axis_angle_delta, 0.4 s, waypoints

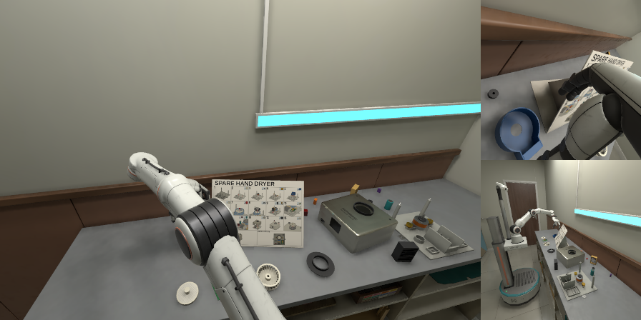R 729 188 180, -14 -8 -99, 44 -90 1, 124, tips 21 -6 176, 33 139 178, 9 139 178, -14 57 94, -30 55 85. Base. Camera 32 136 776, 86 -21 -47, -24 -97 0

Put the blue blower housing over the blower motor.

position: 0.4 0.4 -11.6; rotation: 0.50 -0.58 0.64 1.2; gripper: 12.4; thumb: 0.0 0.0 0.0; index: 0.0 0.0 0.0; middle: 0.0 0.0 0.0; ring: 0.0 0.1 0.0; little: 0.0 0.0 0.0
base: 0.0 0.0 0.0
